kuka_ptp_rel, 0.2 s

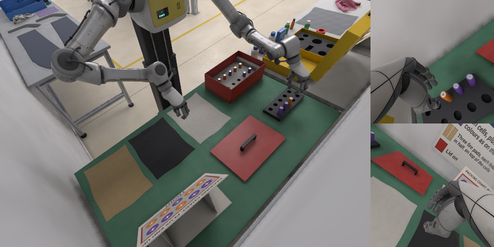R joints 46 73 -92 132 5 -63 100, 492 -272 1003, 0 0 -100, 100 1 0, 30, tips 15 27 134, 26 73 135, 6 74 135, -11 43 71. L joints 35 23 -22 73 19 -64 26, 767 281 957, -2 0 -100, -100 -1 2, 27, tips 15 -29 134, 26 -73 136, 7 -72 135, -11 -43 71. Torso joints 919. Base. Camera 1033 -599 1727, -52 33 -79, 65 76 -11

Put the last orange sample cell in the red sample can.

R: PTP_REL {A1 -0.04, A2 0.02, A3 0.00, A4 0.04, A5 -0.07, A6 -0.03, A7 0.03}
R: GRIP(30.1)
L: PTP_REL {A1 0.56, A2 -1.38, A3 -0.75, A4 -5.88, A5 -0.49, A6 4.94, A7 -0.52}
L: GRIP(26.9)
